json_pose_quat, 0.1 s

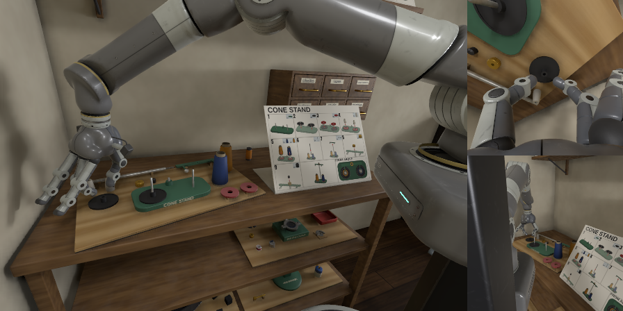R 825 35 849, 15 -2 -99, 13 99 0, 30, tips 0 -28 176, 30 122 159, 0 26 178, -30 122 159. Base. Camera 347 447 1170, 24 -89 -38, -96 -28 5
{"arm": {"position": [0.825, 0.035, 0.849], "rotation": [0.076, 0.064, 0.995, -0.005], "gripper": 0.030, "thumb": [0.000, -0.028, 0.176], "index": [0.030, 0.122, 0.159], "middle": [0.000, 0.026, 0.178], "ring": [-0.030, 0.122, 0.159]}, "base": [0.000, 0.000, 0.000]}

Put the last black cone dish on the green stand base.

{"arm": {"position": [0.826, 0.035, 0.840], "thumb": [0.000, -0.028, 0.177], "index": [0.030, 0.125, 0.156], "ring": [-0.030, 0.125, 0.156]}}
